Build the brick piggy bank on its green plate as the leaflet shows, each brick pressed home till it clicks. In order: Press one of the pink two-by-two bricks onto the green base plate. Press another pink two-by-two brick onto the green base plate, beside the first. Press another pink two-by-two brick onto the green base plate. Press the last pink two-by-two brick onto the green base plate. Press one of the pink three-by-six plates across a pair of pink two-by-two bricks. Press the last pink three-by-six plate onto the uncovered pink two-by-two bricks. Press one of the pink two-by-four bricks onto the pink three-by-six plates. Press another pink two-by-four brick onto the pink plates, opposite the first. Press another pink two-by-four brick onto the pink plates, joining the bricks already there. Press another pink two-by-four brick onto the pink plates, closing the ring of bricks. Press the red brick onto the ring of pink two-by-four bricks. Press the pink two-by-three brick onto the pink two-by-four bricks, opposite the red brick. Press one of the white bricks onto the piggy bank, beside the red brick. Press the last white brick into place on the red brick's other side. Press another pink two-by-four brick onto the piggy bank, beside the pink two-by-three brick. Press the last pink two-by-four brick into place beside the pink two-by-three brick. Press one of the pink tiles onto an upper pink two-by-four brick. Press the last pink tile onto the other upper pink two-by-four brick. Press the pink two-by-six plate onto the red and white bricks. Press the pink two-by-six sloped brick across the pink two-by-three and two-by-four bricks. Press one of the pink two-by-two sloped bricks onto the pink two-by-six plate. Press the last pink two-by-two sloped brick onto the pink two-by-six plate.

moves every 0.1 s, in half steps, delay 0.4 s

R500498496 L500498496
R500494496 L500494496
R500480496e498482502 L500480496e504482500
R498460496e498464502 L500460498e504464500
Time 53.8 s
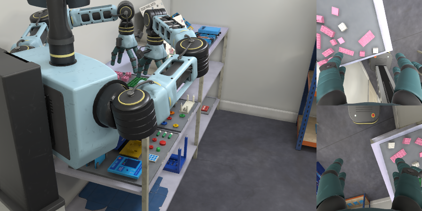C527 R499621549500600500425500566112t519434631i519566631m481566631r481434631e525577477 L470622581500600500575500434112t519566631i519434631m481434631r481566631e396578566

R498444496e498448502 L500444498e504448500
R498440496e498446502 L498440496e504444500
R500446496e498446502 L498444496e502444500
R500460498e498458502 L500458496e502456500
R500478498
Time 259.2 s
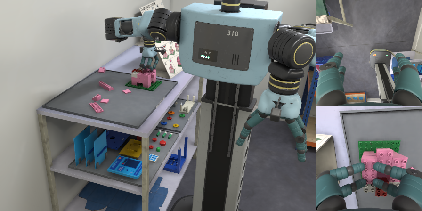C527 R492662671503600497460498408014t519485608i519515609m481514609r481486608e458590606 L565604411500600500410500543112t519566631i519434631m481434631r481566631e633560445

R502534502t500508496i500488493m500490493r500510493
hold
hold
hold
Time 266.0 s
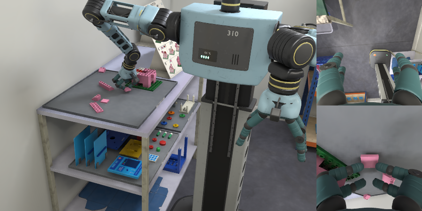C527 R461673645480593530417500444020t519483609i519519609m481514608r481486607e442566586 L565604411500600500410500543112t519566631i519434631m481434631r481566631e633560445

R565470564498436500500m500497499r500502499
R550492545500452500500t500505497i500492495m500497499r500502499
R533504529500470502500m500498499
R516508512500486502500
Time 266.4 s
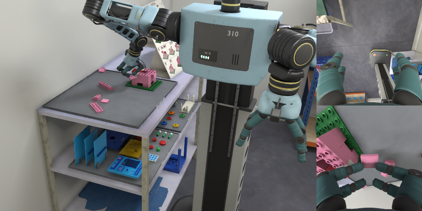C527 R467659652474593525432501427020t519483609i519519609m481514607r481486607e443567587 L565604411500600500410500543112t519566631i519434631m481434631r481566631e633560445

R507510505t500504498i500493496m500501500
R502510502t500503498i500495497m500503501r500498501
Rt500502499r500497502
hold
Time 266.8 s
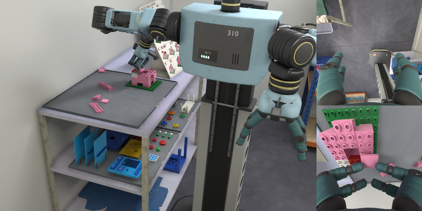C527 R475655660468594515458500409020t519483609i519519609m481511606r481488606e447579597 L565603411500600500410500543112t519566631i519434631m481434631r481566631e633560445

hold
Rm500501501
hold
hold
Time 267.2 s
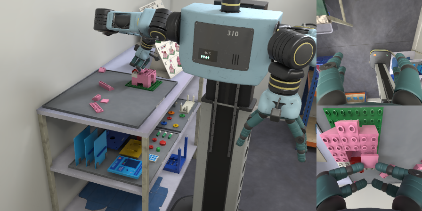C527 R476657661467593514460500408020t519483609i519519609m481513606r481487607e449580598 L565604411500600500410500543112t519566631i519434631m481434631r481566631e633560445

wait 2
R500502502497498494500
R500504502496498487500
R498506502493498483500
R498506502493498481500
R500506502
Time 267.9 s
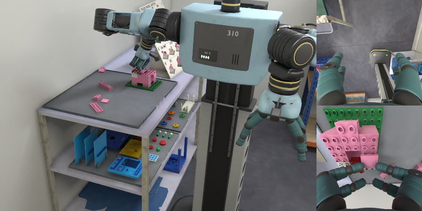C527 R476657661467593514460500409020t519483610i519519609m481514608r481485608e448580598 L565604411500600500410500543112t519566631i519434631m481434631r481566631e633560445

R500506502
R502506500
R502508500
R502508500
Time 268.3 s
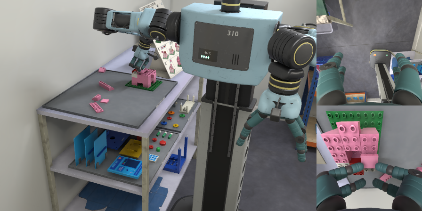C527 R476658661476597510461500408020t519483610i519519609m481514608r481485608e448579597 L565604411500600500410500543112t519566631i519434631m481434631r481566631e633560445

R502508502
R502512502
R502516502
R502522502t500503498r500501499
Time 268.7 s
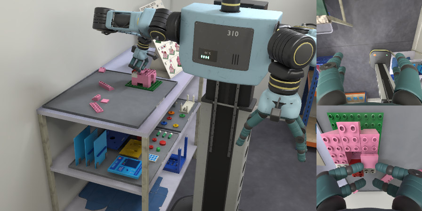C527 R476659661478597510461500408020t519483610i519519609m481514608r481485608e448579597 L565604411500600500410500543112t519566631i519434631m481434631r481566631e633560445

R502524500t500504498m500499499
R502520500i500494497m500498499r500502499
Ri500493498r500502499
Rt500505498i500492497m500497498r500502498
